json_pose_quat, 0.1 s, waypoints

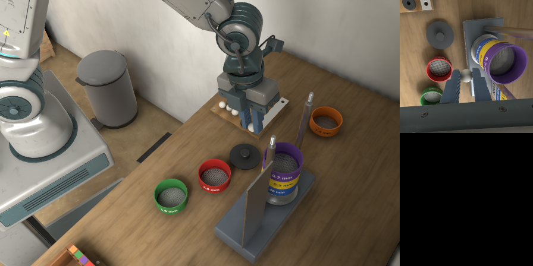R 413 -354 211, 4 -17 -98, 21 -96 18, 18. Base. Camera 58 -698 822, 33 51 -79, 80 -60 -5
{"arm": {"position": [0.413, -0.354, 0.211], "rotation": [0.090, 0.990, 0.110, 0.011], "gripper": 0.018}, "base": [0.000, 0.000, 0.000]}

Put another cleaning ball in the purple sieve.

{"arm": {"position": [0.413, -0.383, 0.212], "rotation": [0.095, 0.989, 0.109, 0.010], "gripper": 0.015}}
